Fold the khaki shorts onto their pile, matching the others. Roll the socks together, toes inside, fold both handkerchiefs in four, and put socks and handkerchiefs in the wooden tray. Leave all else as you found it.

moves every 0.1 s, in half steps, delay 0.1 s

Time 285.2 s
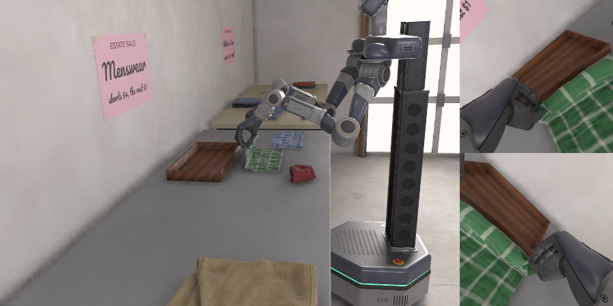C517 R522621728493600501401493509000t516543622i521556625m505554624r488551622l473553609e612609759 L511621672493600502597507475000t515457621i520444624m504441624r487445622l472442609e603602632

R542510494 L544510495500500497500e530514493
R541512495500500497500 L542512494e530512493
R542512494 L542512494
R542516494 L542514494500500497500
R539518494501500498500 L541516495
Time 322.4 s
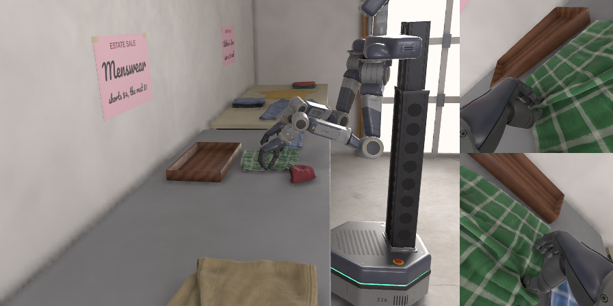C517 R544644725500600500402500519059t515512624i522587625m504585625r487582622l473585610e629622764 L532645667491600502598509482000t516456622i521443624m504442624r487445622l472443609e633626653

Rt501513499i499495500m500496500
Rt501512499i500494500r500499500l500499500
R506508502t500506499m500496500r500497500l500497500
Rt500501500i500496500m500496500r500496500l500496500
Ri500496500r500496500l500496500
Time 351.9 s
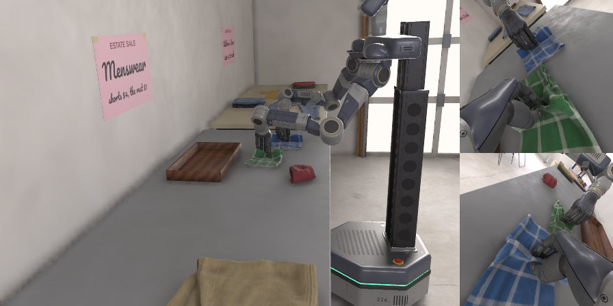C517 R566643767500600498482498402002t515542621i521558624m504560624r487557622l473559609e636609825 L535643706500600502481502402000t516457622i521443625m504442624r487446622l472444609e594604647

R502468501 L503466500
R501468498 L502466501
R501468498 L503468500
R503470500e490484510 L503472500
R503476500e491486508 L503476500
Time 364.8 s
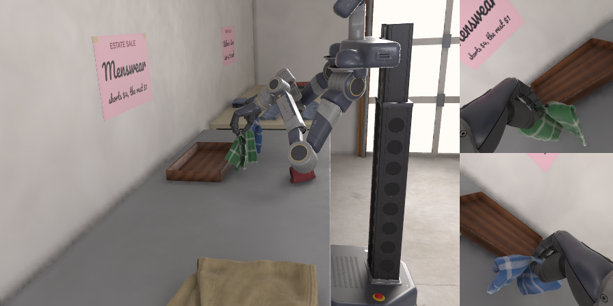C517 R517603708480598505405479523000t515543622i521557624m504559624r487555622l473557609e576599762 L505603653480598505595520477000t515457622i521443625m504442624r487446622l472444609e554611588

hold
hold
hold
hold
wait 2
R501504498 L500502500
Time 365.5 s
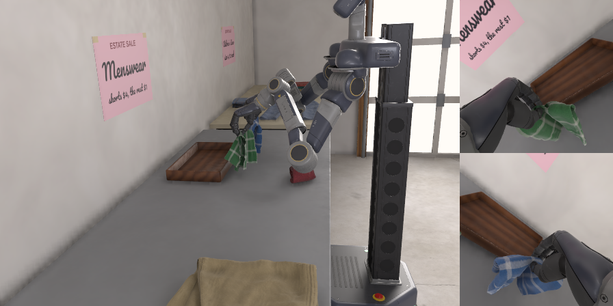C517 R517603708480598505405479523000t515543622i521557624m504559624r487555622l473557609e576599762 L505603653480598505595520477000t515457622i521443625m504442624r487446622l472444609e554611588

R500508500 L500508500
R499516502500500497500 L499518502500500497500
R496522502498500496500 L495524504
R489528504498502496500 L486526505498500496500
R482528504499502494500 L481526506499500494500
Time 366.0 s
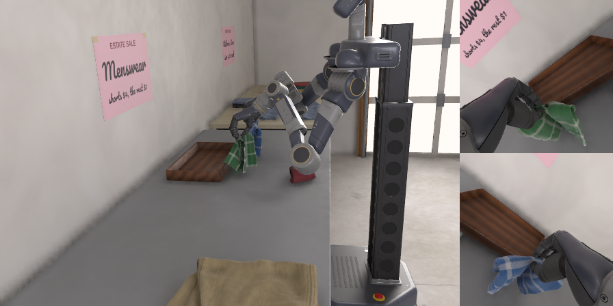C517 R516608708482598504404482523000t515543622i521557624m504559624r487555622l473557609e579601762 L503608653483598504596518477000t515457622i521443625m504442624r487446622l472444609e557612588

R474522505499500494500 L475522507499502494500
R470516507498500496500 L470516507
R468512509498500496500 L467512508500500497500
R467510508498500496500e489488502 L467510508499500494500
R467508508498500496500 L467508508498500496500
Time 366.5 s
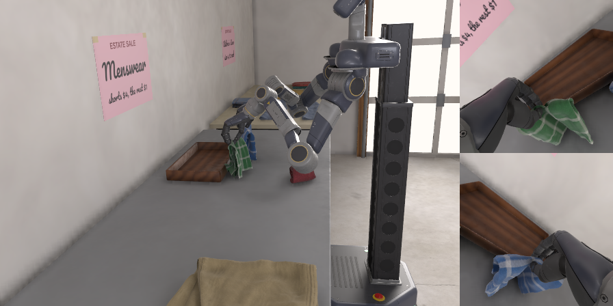C517 R508613710487599503404487524000t515543622i521557624m504558624r487555622l473557609e578602761 L495613655487599503596513476000t515457622i521443625m504442624r487446622l472444609e555612589

R467508508500500497500 L467510508498500496500
R467510508500500497500 L466510509500500497500
R467510508498500496500 L467508508500500497500e478482503
R466508509498500496500 L467508508501500496500
R466508509501500496500 L465510507499498494500
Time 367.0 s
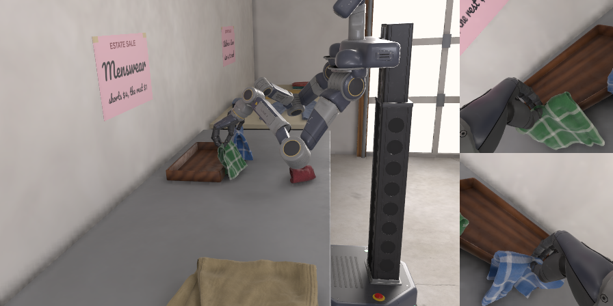C517 R498616712492600502403491524000t515543622i521557624m504559624r487555622l473557609e575599761 L485616658491600502597509476000t515457622i521443625m504442624r487446622l472444609e549607591

R467510508499500494500 L466510509
R467510508 L467510508500500497500
R468512509498500496500 L468512506499500494500
R470514507499500494500e484486495 L470516507499500494500
R472516507499500494500e485486497 L472516507498500496500
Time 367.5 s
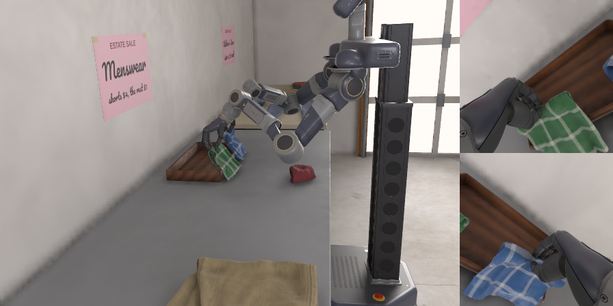C517 R488620715498600501403497524000t515543622i521557624m504558624r487555622l473557609e570596759 L474620660497600501597503476000t515457622i521443625m504443624r487446622l472444609e543603595

R479514505 L478514506498500496500
R486510502498500499500 L486508505
R493506502 L492504501500500500500
R499500502500500500500
hold
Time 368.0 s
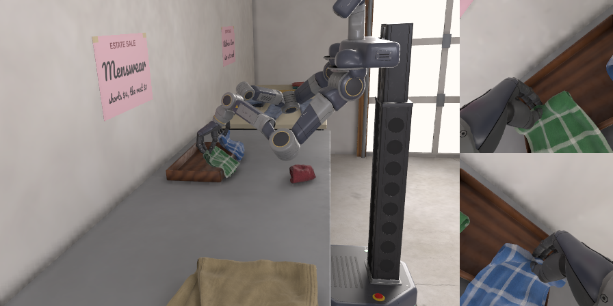C517 R484623716500600500403500524000t515543622i521557624m504558624r487555622l473557609e568595758 L470623661500600500597500476000t515457622i521443625m504443624r487446622l472444609e541601597

hold
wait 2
R500502500 L500502500
R497504500 L497504500501500498500
R492508501500500497500 L492508501500500497500
R486512502 L486510505
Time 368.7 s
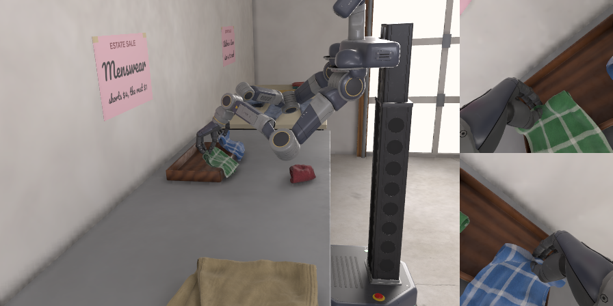C517 R483623716500600500403500524000t515543622i521557624m504558624r487555622l473557609e568595758 L470624661500600500597500476000t515457622i521443625m504443624r487446622l472444609e541601597

R482514504500500497500 L484514505500500497500
R481516506500500497500 L482516504500500497500
R481516506500500497500 L479516505500500497500
R479516505498500496500 L479516505500500497500
R479516505 L479516505500500497500
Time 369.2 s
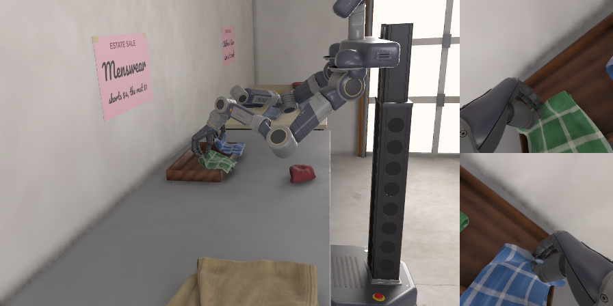C517 R478628717503600500403503524000t515543622i521557624m504558624r487555622l473557609e566594756 L465628663503600499597496476000t515457622i521443625m504443624r487446622l472444609e539599600

R481516506500500497500 L481518506500500497500
R481518506 L481518506500500497500
R481518506500500497500 L482516504
R480516503 L480516503498500499500
R479516505498500499500 L479516505500500497500m500501500
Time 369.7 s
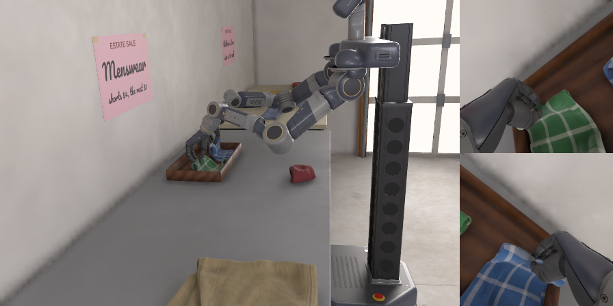C517 R472633719507600498403507524000t515543622i521557624m504558624r487555622l473557609e562593752 L459633664506600499597493476000t515457622i521443625m504443624r487446622l472444609e536597604

R479514505498500499500 L478514506500500497500
R478512506501500498500 L478514506
R478512506501500498500 L476512505500500500500
R476510505 L476510505500500500500r500501500
R479508505498500499500 L479508505498500499500
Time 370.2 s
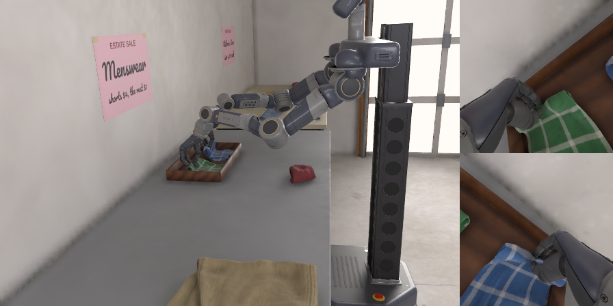C517 R466638720509600498403509523000t515543622i521557624m504558624r487555622l473557609e559591748 L452638666509600498597491476000t515457622i521443625m504443624r487446622l472444609e533593610

R484506505 L484504505
R488502503 L490502503500500500500
R493500502 L494500501
hold
hold
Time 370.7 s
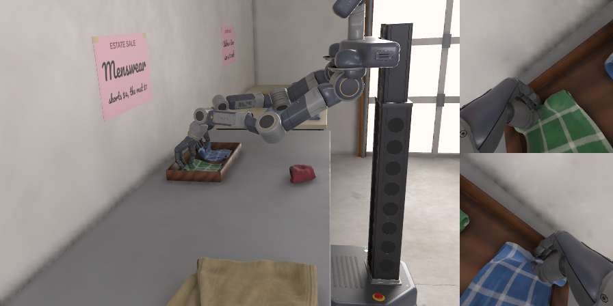C517 R461640721510599497403510523000t515543622i521557624m504558624r487555622l473557609e556588745 L447640667510599497597490476000t515457622i521443625m504443624r487447622l472444609e531590615

hold
R502500501502502507500e501498506 L501500498502500507500
R500500500505500514500i500496499 L500500500505500514500
R500498500504500518500t501505499 L500498500503500517500t500498499i500504499r500498500l500499500e509514477
R503498500504500518500t501504499 L501498498504500518500t500505501i500499500m500498500r500494500l500495500
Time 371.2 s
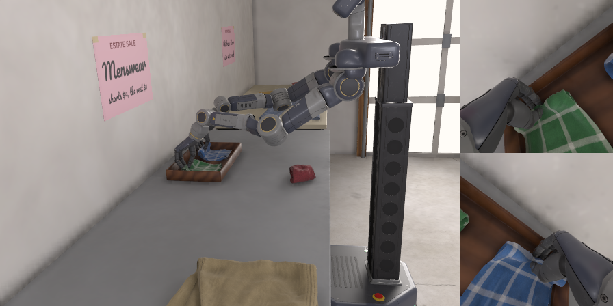C517 R460640722503600500403503524000t515543622i521557624m504558624r487555622l473557609e557589747 L447640667503600499597497476000t515457622i521443625m504443624r487447622l472444609e533592613

R501496498504500518500t501501500i500498499m500501500r500501500l500501500 L501496498504500518500t500509502i500496501m500496501r500492500l500493500
R501498498504500518500t501493501i500503500m500503500r500505500l500506500 L502498501504500518500t500512502i500493501m500495501r500492500l500493500
R502498501504500518500t500489502i500506501m500504501r500508500l500507500 L502498501506500519500m500495501l500494500
R502498501505500521500t500489502i500506501m500504501r500507500l500507500 L503498500506500519500i500496500m500496500r500496500l500496500
R501496498505500521500t500491501i500506501m500505501r500506500l500506500 L501496498505500521500t500504500i500497500m500496500r500496500l500496500
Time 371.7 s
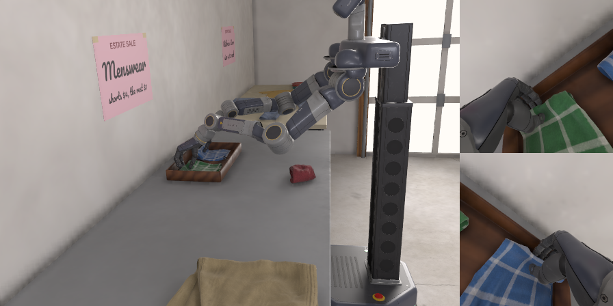C517 R459639722483598504404482523014t515533624i521562625m504562625r487563622l473564609e564596751 L446639667484599504596517477018t515470624i521437625m504437625r487436622l472434609e538599606

R501496498505500521500 L500496500506500522500t500504500i500497500m500497500r500496500l500496500
R501496498505500521500t500495500i500504500m500505500r500505500l500505500 L502496501505500521500t500504500i500496500m500496500r500496500l500496500
R502494501506500519500m500503500l500503500 L503494500505500521500t500504500i500496500m500497500r500497500l500496500
R502494501506500519500t500495500i500505500m500504500r500505500l500505500 L501494498504500518500t500504500i500496500m500496500r500496500l500496500
R500496500504500518500r500503500l500503500 L500496500504500515500t500504500i500496500m500496500r500496500l500496500
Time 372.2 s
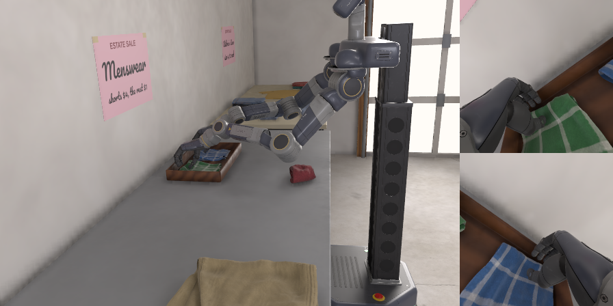C517 R458638722466594508409465522027t515526624i521568625m504568625r487569622l473571609e568601751 L445638668466594508591535478028t515475624i521431625m504432625r487431622l472429609e543605603

R500496500504500515500t500495500i500505500m500505500r500504500l500505500 L500496500504500515500t500505500i500496500m500496500r500496500l500496500
R500496500502500514500r500503500e509508502 L501496498504500515500i500496500m500496500r500497500l500497500
R500494500502500514500t500495500i500504500m500505500r500505500l500505500 L501494498504500515500t500504500i500496500m500496500r500496500l500496500
R502494501503500512500i500503500l500503500 L500494500503500512500
Rr500502500 L502496501502500507500
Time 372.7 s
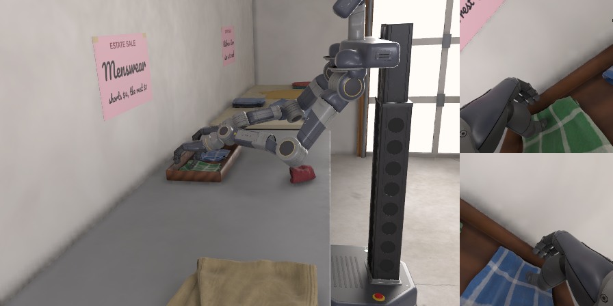C517 R457637722452587512415451521041t515519624i521575626m504575625r487576622l473578610e573605751 L444637668452587512585549479041t515481624i521425625m504425625r487424622l472422609e549611603

R503498500500500503500
hold
hold
R503494500500500497500 L501494498t500501500
R503486500t500498500i500501500m500501500r500501500l500501500 L504486498500500497500t500502500i500499500m500498500r500499500l500499500
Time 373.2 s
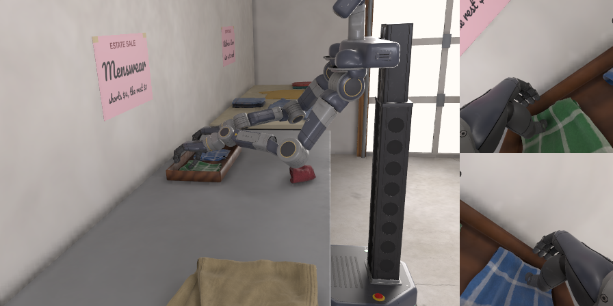C517 R457637722451587512416450520043t515518624i521576626m504576625r487576622l473578610e573606751 L444637668452587512584550479042t515481624i521424625m504424625r487424622l472422609e549611603

R504474501499500494500 L506474499498500493500
R507464498497500490500t500497500i500503500m500503500r500503500l500503500 L507464498497500490500t500503500i500497500m500497500r500497500l500497500e476474489
R511456498496502485500m500502500 L511456496496500485500
R515452496496500482500t500497500i500504500m500503500r500504500l500504500 L515452496494500481500t500504500i500496500m500497500r500496500l500496500
R518452493495500479500 L518452496495500479500
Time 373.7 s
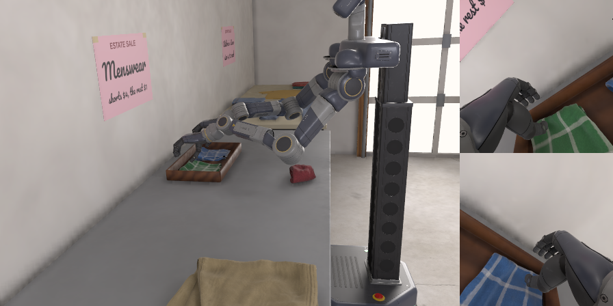C517 R459628722460591510412459522048t515515624i521579626m504579626r487579622l473581610e571602753 L446628667460591510589541478049t515485624i521422625m504421625r487421622l472419609e545606600

R521454495494500478500t500496500i500503500m500503500r500503500l500503500e474460511 L521454495495500479500t500504500i500497500m500497500r500497500l500497500
R525454493495500479500i500502500m500503500r500502500 L524454495495500479500i500498500
R526456495495500479500t500497500i500503500m500503500r500503500l500502500 L526456495495500479500t500503500i500497500m500497500r500497500l501497500
R526464492496498482500 L526462495494500481500
R524470495496500485500t500498500m500502500l500501500 L524470495496500485500m500498500
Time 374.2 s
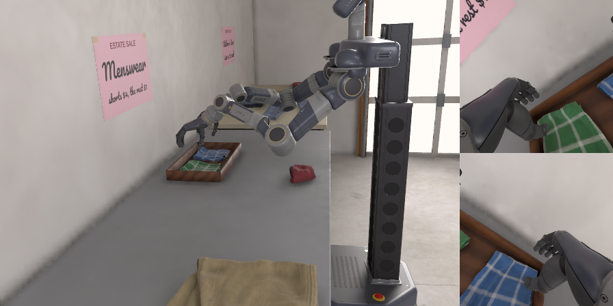C517 R466616720479598505405478523057t515511624i521583626m504583626r487584622l473586610e565592756 L453616666479598505595521477058t514490624i521417625m504417625r487417622l472414609e538598600

R518478496498500489500 L518480496497500490500
R512488497498500493500 L512488497498500493500
R506494499 L506494499
hold
hold
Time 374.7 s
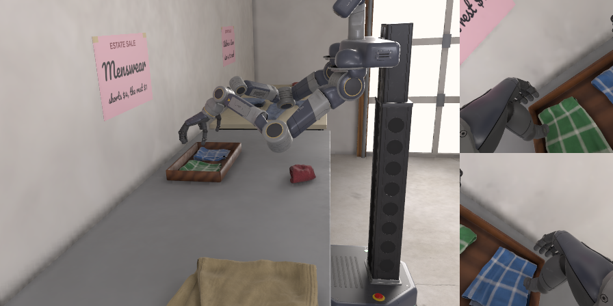C517 R469612719486599503404486524060t515509624i521584626m504584625r487584622l473586610e563589757 L456613665487599503596514476059t514490624i521416625m504416625r487416622l473413609e535594600

L503498500
R503498500i500501500r500501500l500501500
R504498501 L502502501
R509498502501498498500t500499500i500501500m500501500r500501500l500501500 L502508504501500498500t501499500i500501500m500501500r500501500l500501500
R516496505501496498500i500501500r500501500 L502516507500500497500
R524492508500494500500t500498500i500502500m500502500r500502500l500501500 L503524510498500496500i499500500r500502500l500502500
R528492509500494500500 L503530512499500494500t500494500i500502500m500501500
